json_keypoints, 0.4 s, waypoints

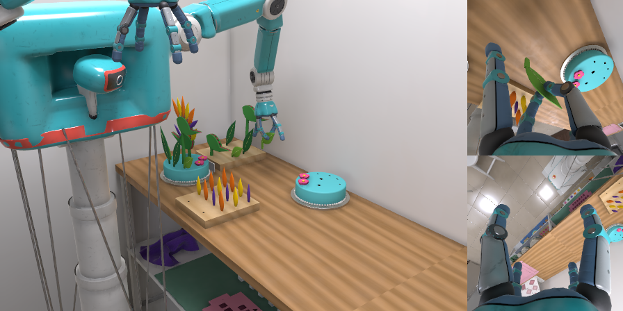R 420 21 603, 0 0 -100, 0 100 0, 126, tips 0 -73 123, 72 0 123, 0 72 123, -72 0 123. L -55 660 179, 21 0 -98, 0 100 0, 0, tips 0 6 122, 83 0 119, 0 -5 123, -75 0 122. Base. Camera 1175 -342 738, -76 53 -37, 57 82 -1
{"right": {"points": [420.6, 21.0, 723.4, 420.3, -52.0, 603.4, 420.3, 94.1, 603.4], "thumb": [0.0, -72.6, 123.2], "index": [72.4, 0.0, 123.3], "middle": [0.0, 72.4, 123.3], "ring": [-72.4, 0.0, 123.3]}, "left": {"points": [-79.8, 660.1, 296.3, -54.5, 669.8, 179.0, -54.6, 649.8, 179.0], "thumb": [0.0, 6.0, 122.3], "index": [82.9, 0.0, 118.9], "middle": [0.0, -5.2, 122.6], "ring": [-75.3, 0.0, 121.6]}, "base": [0.0, 0.0, 0.000]}

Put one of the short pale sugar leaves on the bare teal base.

{"right": {"points": [419.7, 21.1, 723.6, 419.6, -51.9, 603.6, 419.7, 94.2, 603.6], "thumb": [0.0, -72.5, 123.2], "middle": [0.0, 72.3, 123.3]}, "left": {"points": [-80.4, 660.2, 296.3, -55.0, 669.9, 179.0, -55.0, 649.9, 179.1], "thumb": [0.0, -12.4, 109.3], "index": [84.7, 0.0, 117.6], "middle": [0.0, 20.7, 101.6], "ring": [-75.0, 0.0, 121.8]}, "base": [73.2, 0.2, -0.004]}
